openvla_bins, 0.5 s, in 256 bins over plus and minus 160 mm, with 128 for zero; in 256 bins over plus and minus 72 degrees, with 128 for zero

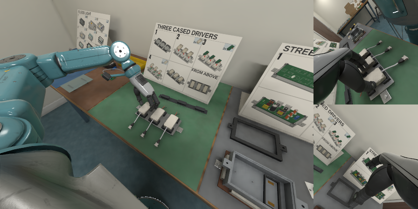R 314 -90 184, 0 67 74, 56 -61 56, 96, tips 15 -12 123, 21 106 124, 4 106 125. L -45 4 481, 4 70 71, -81 -40 43, 43, tips 15 -18 124, 21 -76 125, 4 -76 125. Base. Camera 409, 0 -67 -74

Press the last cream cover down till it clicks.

128 128 128 128 128 128 255 128 128 128 128 128 128 128 128 128 144 139 130 126 129 123 116 128 128 128 128 128 128 128 128 128 128 128 128
